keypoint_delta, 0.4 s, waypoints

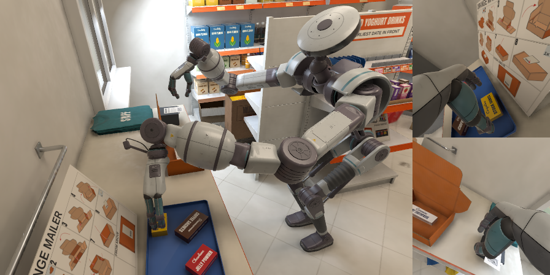R -146 494 1267, 2 100 -8, -97 0 -23, 30, tips 22 33 153, 30 83 155, 6 83 155. L -181 619 584, 0 100 0, -14 0 99, 103, tips 21 4 153, 30 -120 155, 5 -119 155. Base. Camera 1509, -2 52 86, 100 3 0

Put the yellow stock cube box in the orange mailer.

R500500500504500501495501499t500500500i500500500m500500500 L498550499501500487499500513t500493500i500505500m500508500 B500500500
